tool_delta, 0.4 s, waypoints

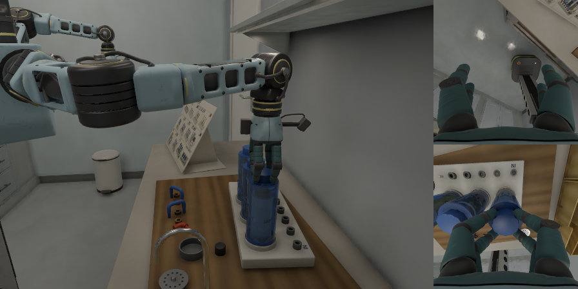R 102 255 562, 0 100 0, 0 0 -100, 25, tips 19 -21 130, 19 20 131, -19 18 130, -19 -19 130. L -468 145 1260, 0 100 0, 67 0 -74, 112, tips 19 66 131, 19 -66 131, -19 -66 131, -19 66 131. Base. Camera 470, 0 32 95, 100 0 0

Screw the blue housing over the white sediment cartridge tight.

R502499499500501585486t500501499i500498500m500499500r500502499 L501500500500500500500 B500500500
